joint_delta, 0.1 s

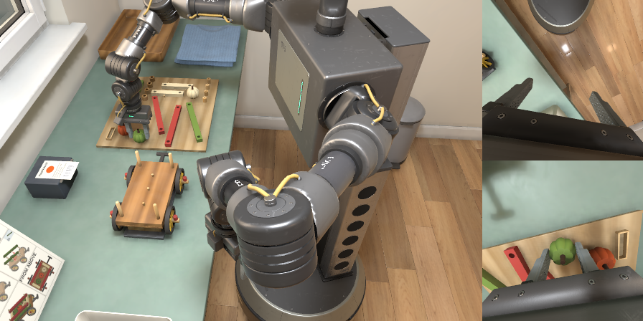R joints 91 35 -125 85 -56 4 -110, 554 -336 805, 0 0 -100, 94 -33 0, 48. L joints 113 45 -126 140 -65 -4 -157, 365 298 940, 0 0 -100, -41 91 0, 110. Torso joints 742. Base. Camera 451 776 1761, -17 -67 -72, -97 24 0

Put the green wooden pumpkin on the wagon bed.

R546510513540461513522490 L500501500501500499500500 B500500500
